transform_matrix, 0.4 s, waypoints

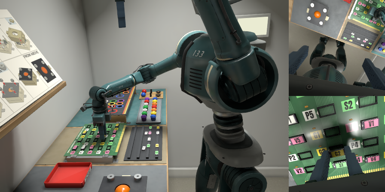R 495 -232 921, 1 0 -100, -15 -99 0, 31. L 353 0 1438, 0 0 -100, 0 -100 0, 110. Base. Camera 339 830 1482, -5 -94 -34, -100 7 -7
right matrix: 0.989 -0.147 0.005 0.495 -0.147 -0.989 0.003 -0.232 0.005 -0.004 -1.000 0.921; gripper: 0.031
left matrix: 1.000 0.000 0.001 0.353 0.000 -1.000 -0.001 0.000 0.001 0.001 -1.000 1.438; gripper: 0.110
base: 0.000 0.000 0.000

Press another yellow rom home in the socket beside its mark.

right matrix: 0.990 -0.144 0.001 0.495 -0.144 -0.990 -0.001 -0.232 0.001 0.000 -1.000 0.905; gripper: 0.015
